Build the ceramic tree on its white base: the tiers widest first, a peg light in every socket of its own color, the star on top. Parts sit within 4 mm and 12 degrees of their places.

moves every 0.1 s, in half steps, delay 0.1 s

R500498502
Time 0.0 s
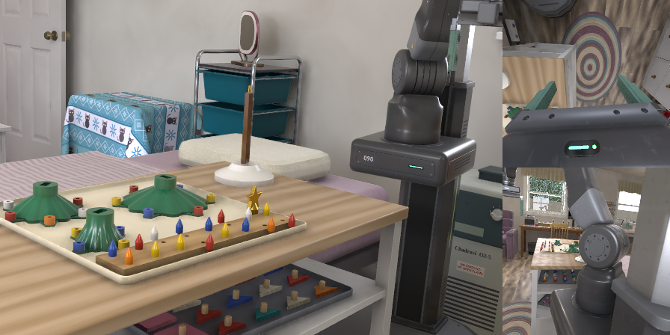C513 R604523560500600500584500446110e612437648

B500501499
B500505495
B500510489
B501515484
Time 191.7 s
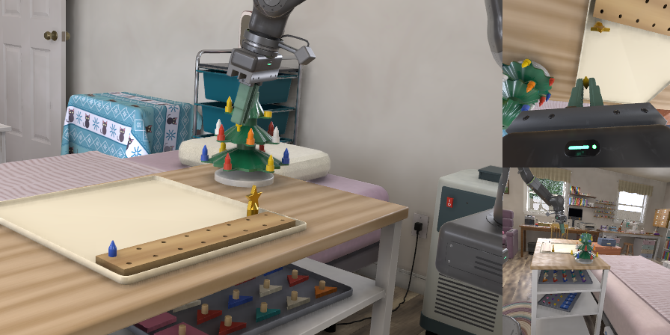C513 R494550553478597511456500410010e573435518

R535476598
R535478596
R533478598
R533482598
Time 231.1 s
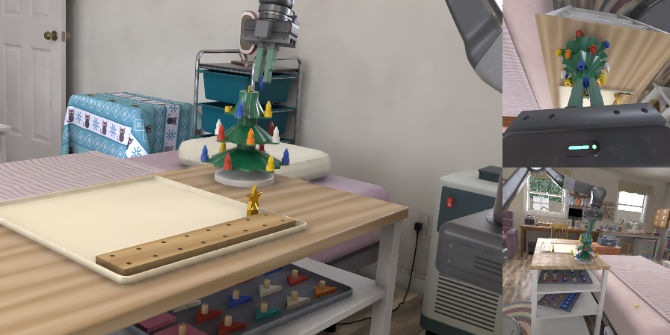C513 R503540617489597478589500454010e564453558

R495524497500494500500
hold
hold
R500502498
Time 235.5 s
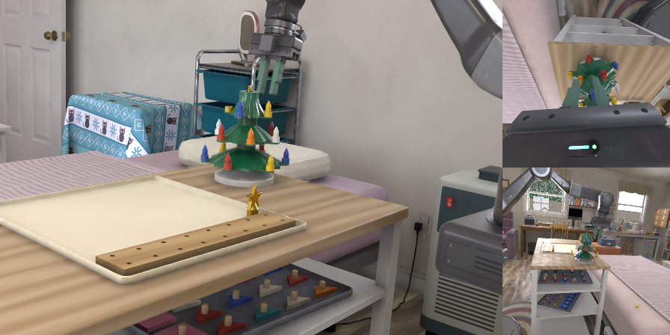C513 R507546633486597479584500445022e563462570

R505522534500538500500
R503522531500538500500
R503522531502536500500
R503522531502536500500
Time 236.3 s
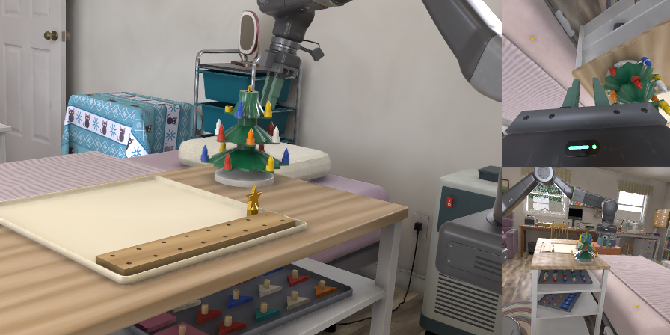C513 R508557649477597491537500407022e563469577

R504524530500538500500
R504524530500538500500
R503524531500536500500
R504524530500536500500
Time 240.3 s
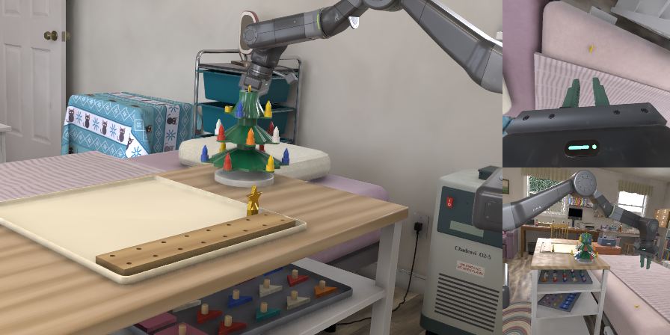C513 R493575706476597506475500403022e569484640

B521462544
B517469535
B512478524
B506489512
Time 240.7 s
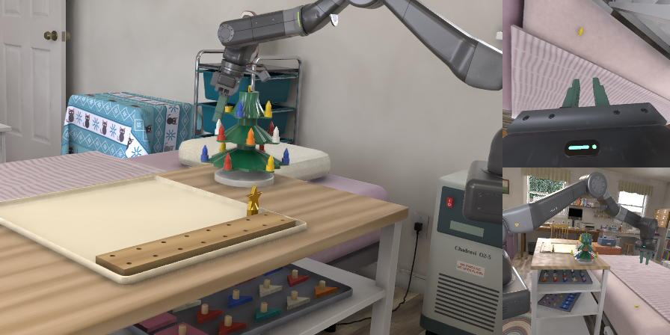C513 R476574701475597503489500401022e560483646

hold
hold
hold
hold
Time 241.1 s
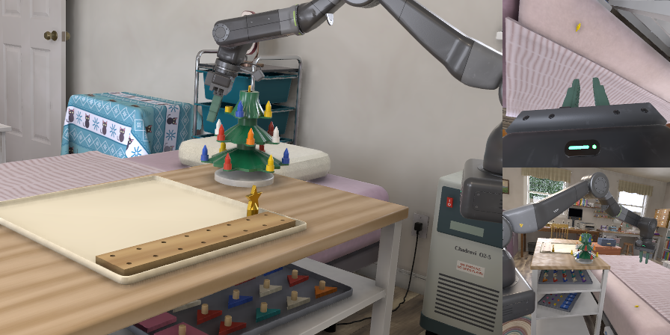C513 R474574700475597502491500400022e559483647

hold
hold
hold
R505510497502506502500
R509522498501512506500
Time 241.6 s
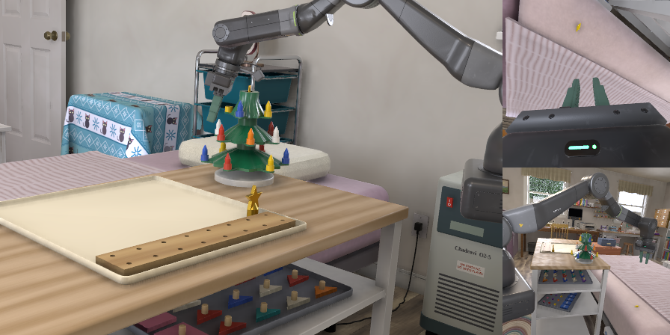C513 R474574700475597502491500400022e559483647

R515536497502520511500
R519548498503528513500
R521554499503532513500
R523556499505532513500
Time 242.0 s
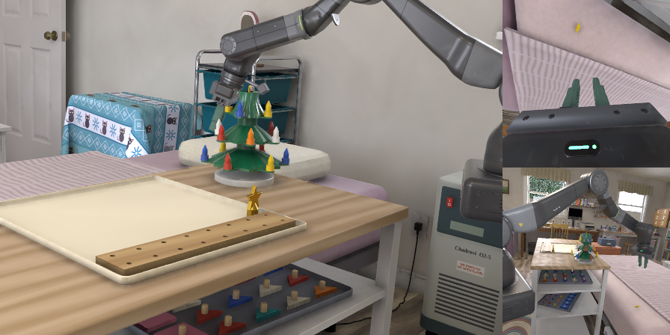C513 R476581700470595506479500402022e560481647

R523558499507532514500
R522562501507532514500
R522570503508532512500
R522578503508532512500
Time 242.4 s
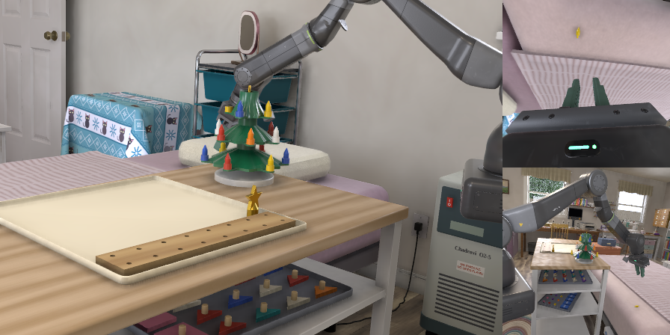C513 R481595701463591520453500412022e559481646

R518576502508528510500
R514572501506520508500
R511568498505514505500
R508568500503512505500
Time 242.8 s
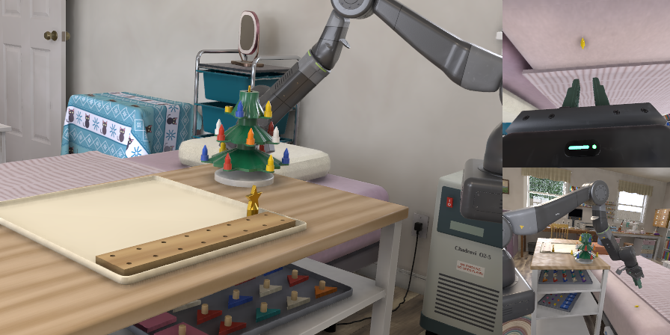C513 R485611702462587532436500423022e555491647

R504566501
R502566500502504502500
R500556500
R502544500
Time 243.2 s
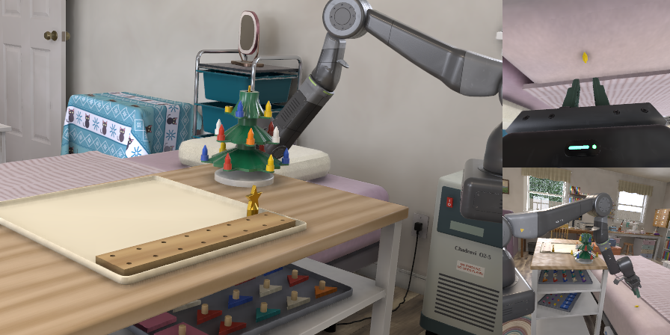C513 R485626703463586535432500427022e552503652

R502524498
hold
hold
hold
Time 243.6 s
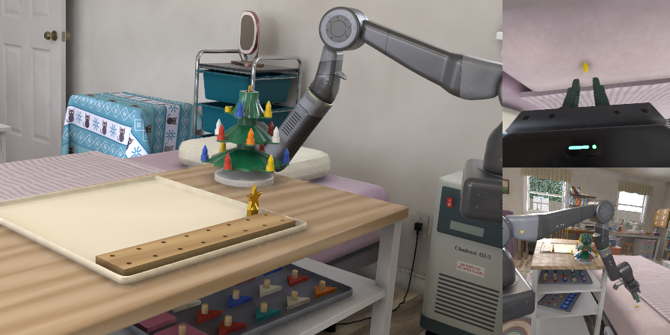C513 R485632703462586536431500427022e551508654

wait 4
R505500495
hold
hold
hold
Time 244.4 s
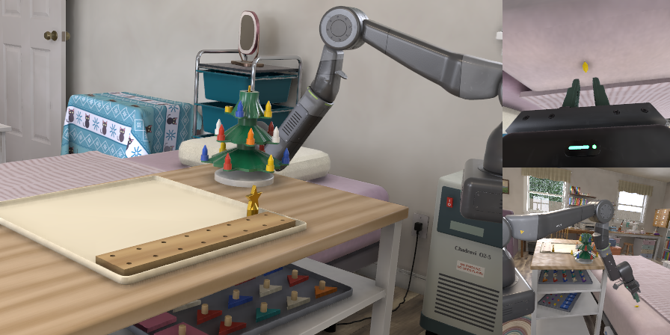C513 R485632703462586536432500427022e551508654

R503504497
R502508498
R502510498
R502512500
R502512498
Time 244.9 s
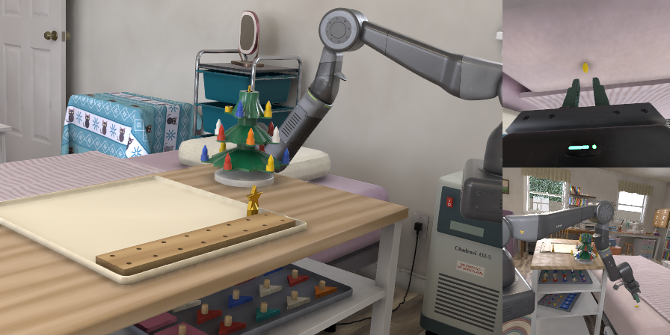C513 R484633703462585536431500427022e551509654

R502512498
R502512498
R502512498
R503512497
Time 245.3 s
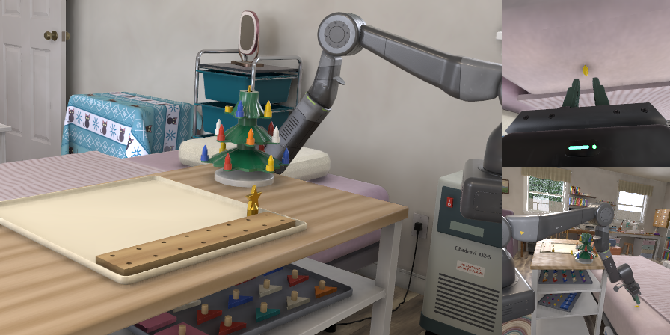C513 R484636704462586535431500427022e551512654

R503512497
R503512497
R504512499
R504512499
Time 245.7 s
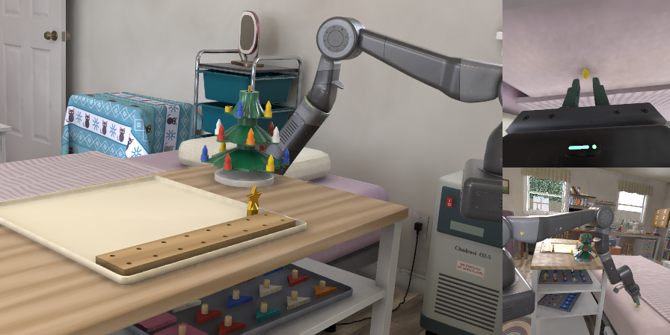C513 R483638704462586535431500427022e550514654

R503512497
R503512497
R505512497
R505512497
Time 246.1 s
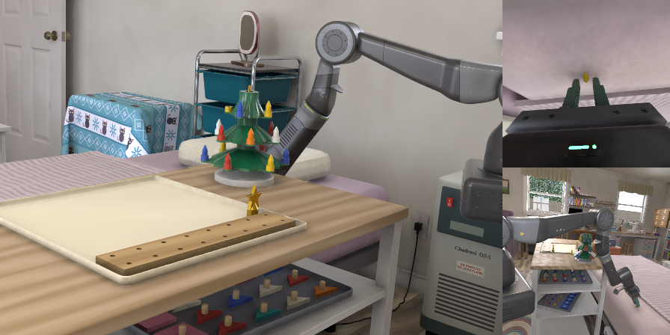C513 R483641705462586536431500427022e550517655

R503512495
R503510495
hold
hold
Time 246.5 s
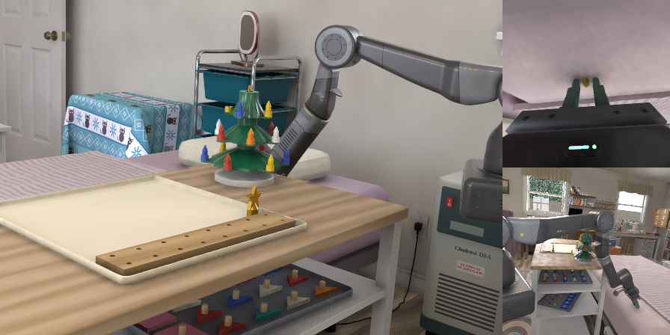C513 R483643704462586536431500427022e550519655

R505500497500500500486
hold
hold
hold
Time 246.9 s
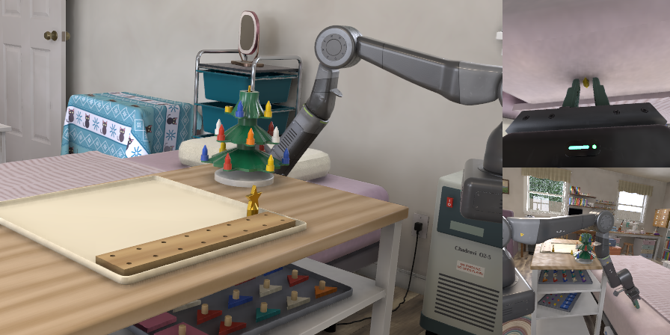C513 R483643705462586535431500427022e550519655

hold
hold
hold
R505502497502500500497
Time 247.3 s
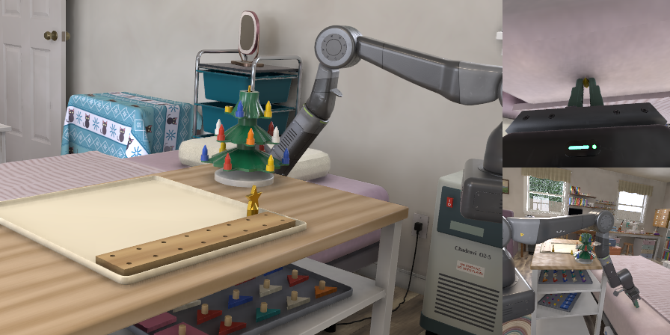C513 R483643705462586535431500427010e550519655

hold
hold
R508480494498500500500
R510458490497500497500
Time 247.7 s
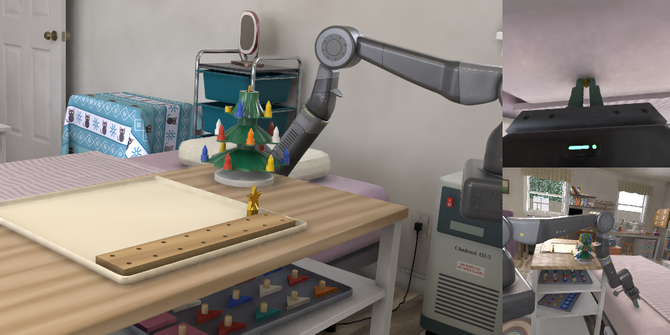C513 R483643705463586536431500427009e550519655

R513434489495498495500
R516424485494498492500
R519412480492496490500
R527406473492490488500
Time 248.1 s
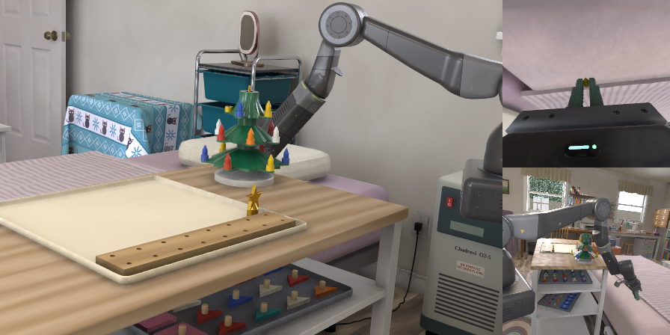C513 R485627703465588531433500426009e550506650

R534402467491482488500
R542404460489476487500
R547406455489472485500
R549408456491470484500
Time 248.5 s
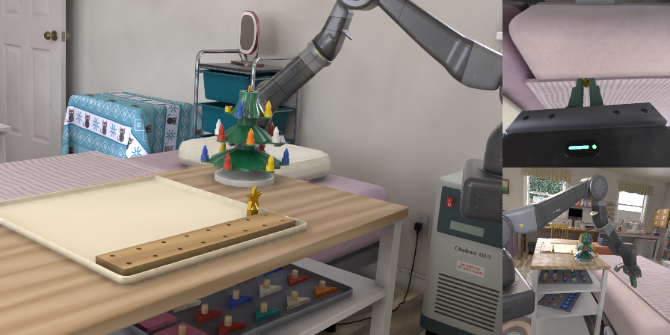C513 R493606696470593520444499417009e557484645

R551412454491468484500
R554414451494466482500
R558420445495466485500
R559426440495466485500
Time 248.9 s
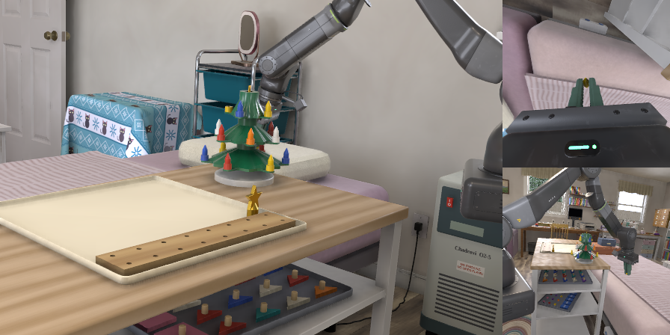C513 R503589687476597509463500407009e568466641

R562434434497464487500
R564442428498462489500
R565450422500462492500
R566458419499464494500
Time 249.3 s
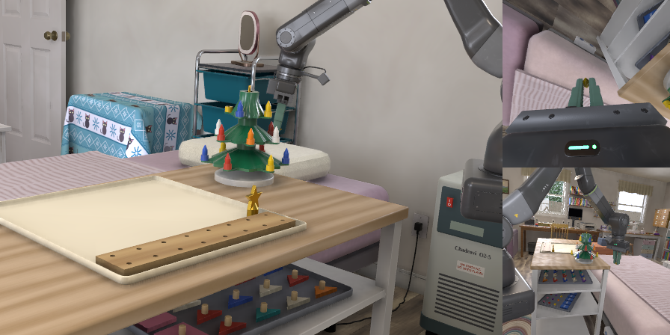C513 R518573671484599501494500400009e580451633

R567466415499464494500
R567472415501462496500
R567474413501462496500
R565472412501464496500
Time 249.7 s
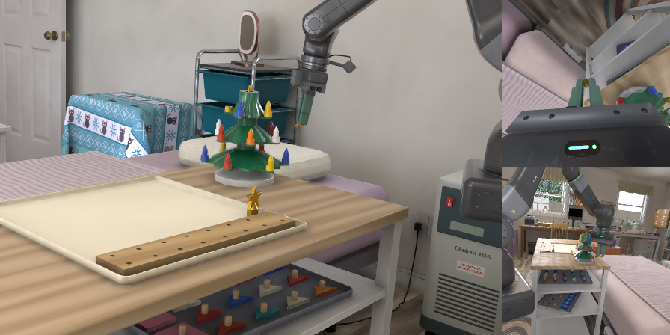C513 R532565653487599498522500402009e593441623

R559474411501464496500
R553478410501462496500
R545482410501462496500
R539484410501464494500
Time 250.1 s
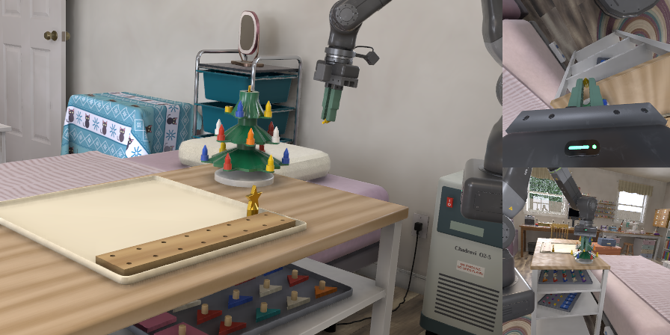C513 R545559634491599496549501413009e607433613

R529486410504464493500
R520490410504464493500
R513494409506464493500
R504496409505464495500
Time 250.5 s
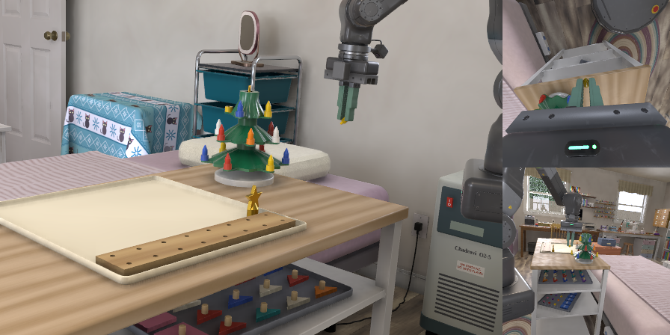C513 R551556614497600497571500430009e614431606

R498498411506464493500
R491500412508464494500
R486502411510464494500
R480504409509464496500
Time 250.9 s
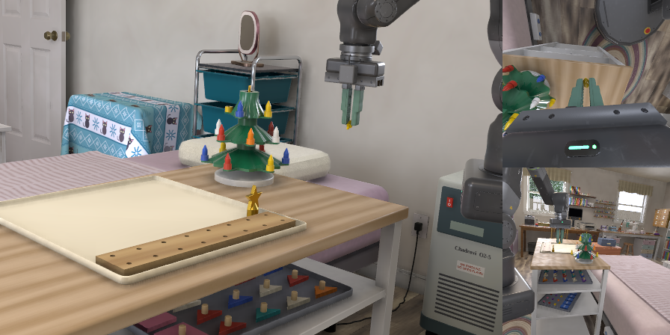C513 R550555595501600503588500453009e614431598

R477506411509464496500
R477504413511466496500
R475504412511466496500
R475506412511466498500
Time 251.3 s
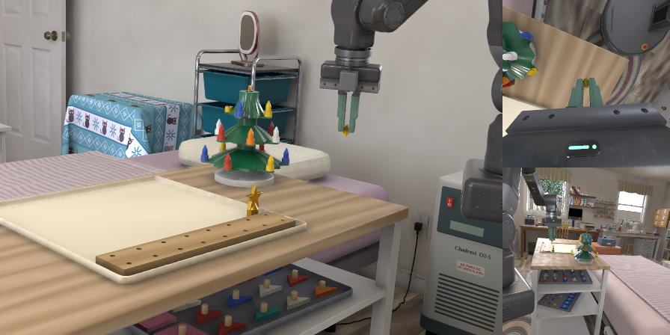C513 R545556575502599512598500478009e608435587

R472508414513466499500
R470508417516466500500
R467510421518466500500
R464512424518468502500
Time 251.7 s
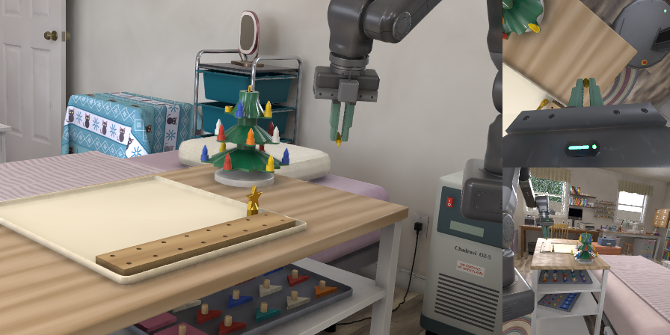C513 R539557557499597524600500505009e603441574

R461512428520470502500
R458514431523472505500
R453516434525474508500
R453516436524474510500
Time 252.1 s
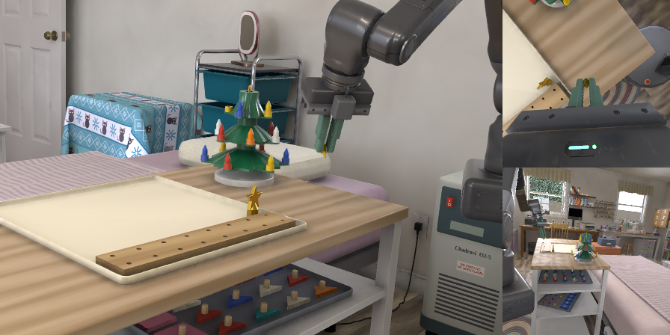C513 R530559541489592539596500527009e597451559

R452516440524474510500
R449518443526476512500
R447518445527476514500
R449518445526476514500
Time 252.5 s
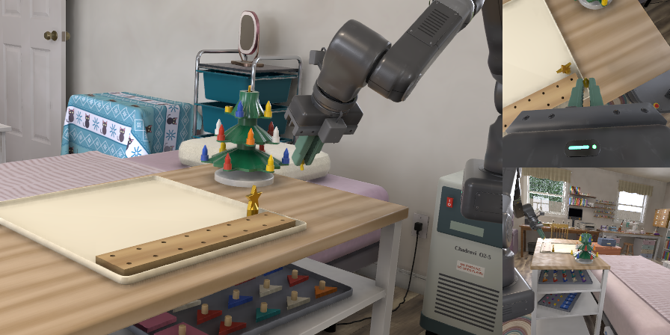C513 R519563528474581552589500545009e593465546

R449518443525476516500
R447520443525478518500
R449526445523478517500
R454530451521480517500
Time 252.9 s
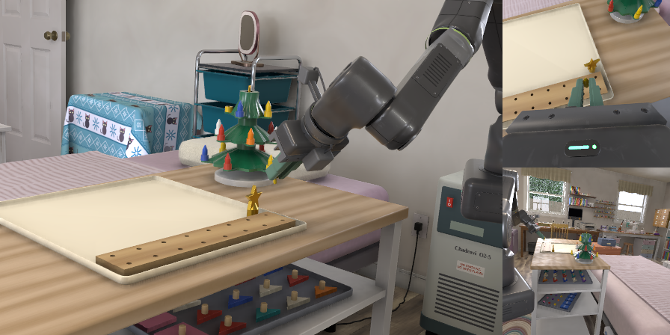C513 R508566516455566561580500560009e589481535

R461532456515482514500
R469536464512486511500
R481540477508490508500
R489542487505494505500
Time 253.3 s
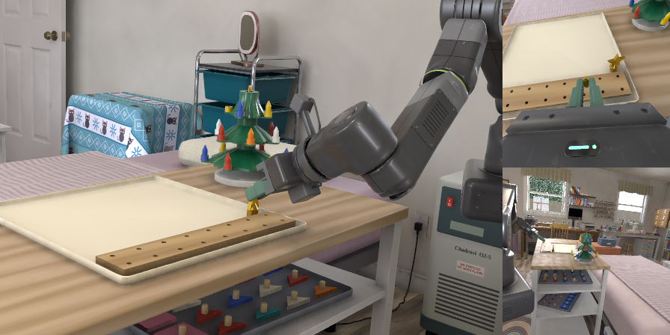C513 R500573508442554561573500569009e587496528

R495532493
hold
hold
hold
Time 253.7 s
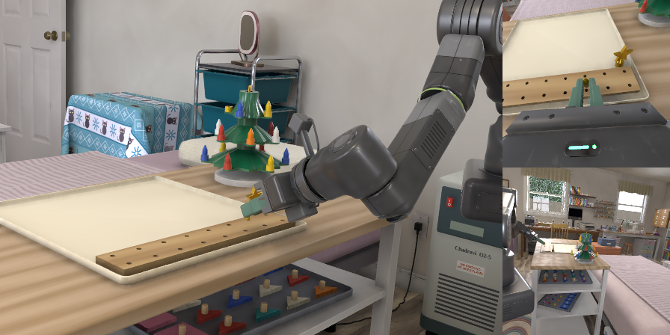C513 R499578507440552561571500570009e586501526

hold
hold
R497504495
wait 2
R498504498
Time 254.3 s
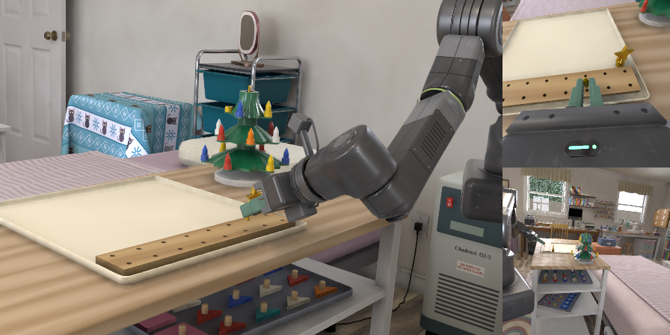C513 R499578507440552561571500570009e585502526

hold
R498506498
R498514498
R497522497
R497520497
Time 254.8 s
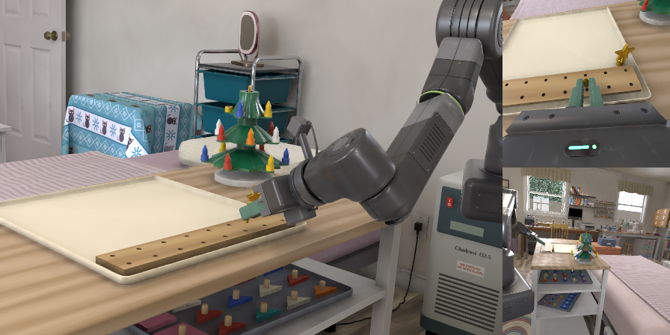C513 R499580507440552561571500570009e585503526

R498514498
R498510498
R498510498
hold
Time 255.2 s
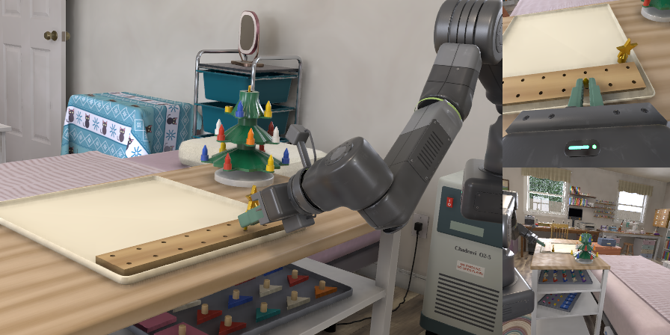C513 R498583507440552561571500570009e585505525

R501506496
R501508496
R498508498
R498508498
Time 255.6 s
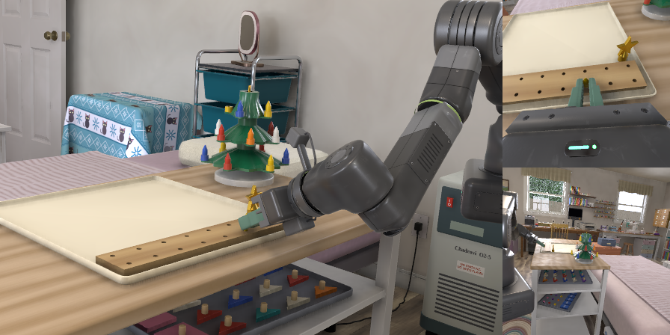C513 R498584507440552561571500570009e585505525

R498508498
R499508496
hold
hold
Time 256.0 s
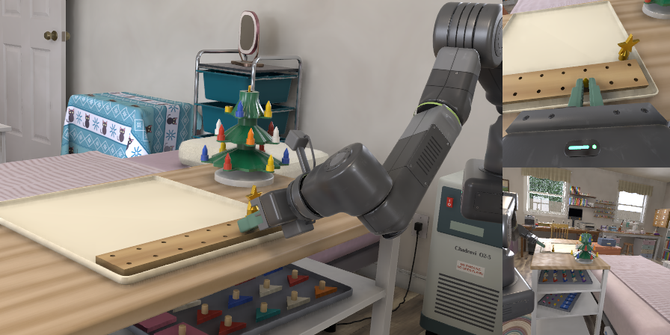C513 R498585507440552561571500570010e584506525

R500506498500500500512
hold
hold
hold
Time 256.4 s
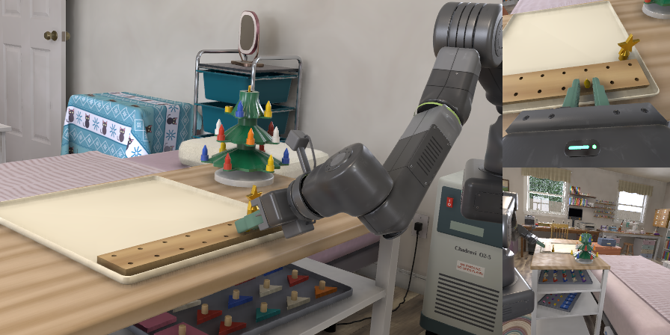C513 R498585507440552561571500570022e584506525

R498504498
R498502498495500495500
R498500498488500489500
R498498500482498481500
R498496498477498476500
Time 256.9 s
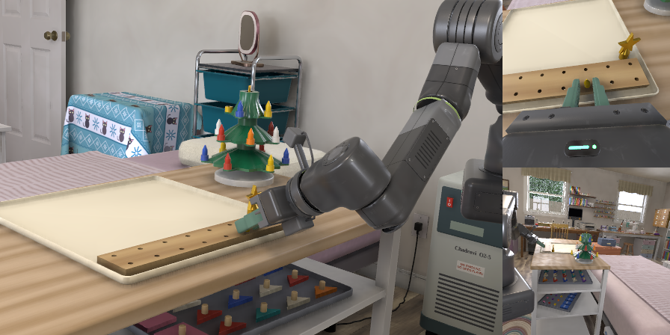C513 R498585507442557559571500570022e584504526

R498498498475498474500
R499498496473498473500
R498498498473500473500
R498496498473500473500
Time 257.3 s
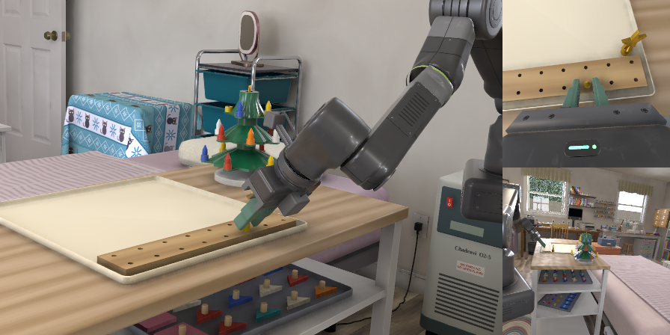C513 R498584507454577545570500571022e583494531

R499496496473498473500
R501496496473498473500
R503496497476498472500
R501494496476498472500
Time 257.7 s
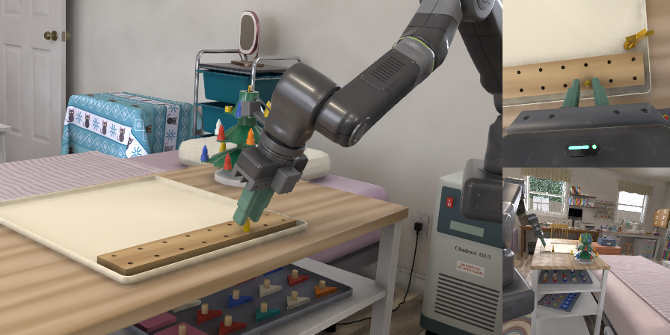C513 R498582507471592527570500572022e580488538

R501496496473498473500
R501494496473500473500
R501492496474500471500
R501492496476498472500
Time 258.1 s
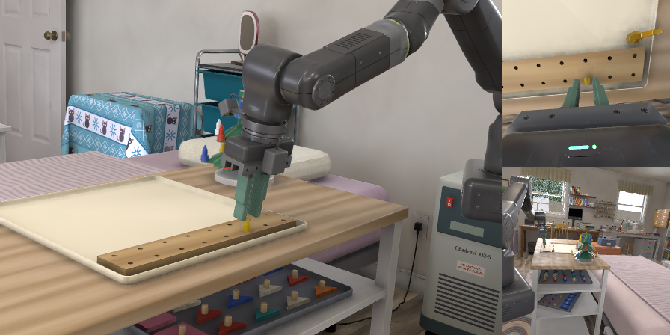C513 R499581507489599510569500573022e575486544

R503494497476498472500
R503494497477498474500
R500496498482500481500
R501498496489500487500
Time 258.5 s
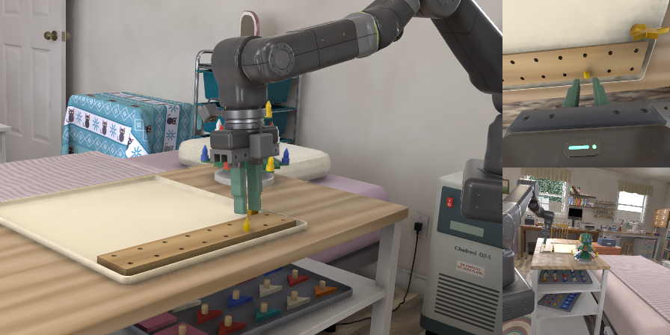C513 R499579507512599489568500574022e569488550

R501500496494500492500
hold
hold
hold
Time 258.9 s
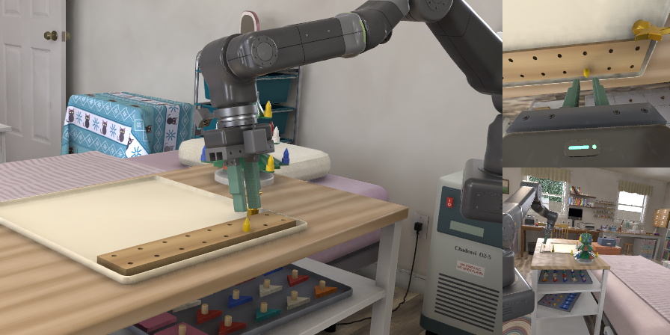C513 R499578507518597483568500573022e566490552

R500514498
R500524500
R500528500
R498528498
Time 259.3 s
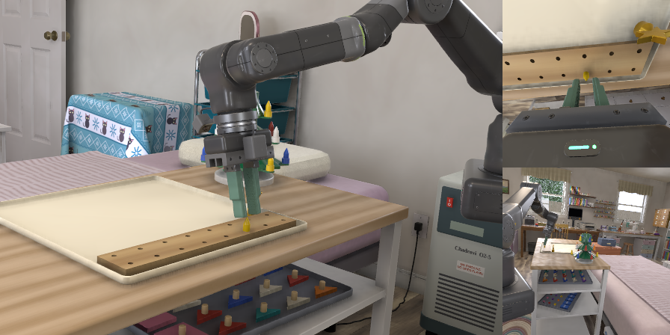C513 R499581507518597483568500573022e566491551

R499522496
R501514496500500500497
R500508498
R500506498500500500496
